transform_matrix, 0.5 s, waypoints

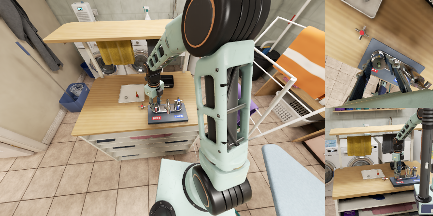R 426 254 87, 0 0 -100, 85 -53 0, 47. Camera -7 146 645, 60 9 -80, 15 -99 0
matrix: 0.535 0.845 0.004 0.426 0.845 -0.535 -0.001 0.254 0.001 0.004 -1.000 0.087; gripper: 0.047

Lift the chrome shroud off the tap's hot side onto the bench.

matrix: 0.537 0.844 0.004 0.426 0.844 -0.537 -0.001 0.254 0.001 0.004 -1.000 0.093; gripper: 0.037
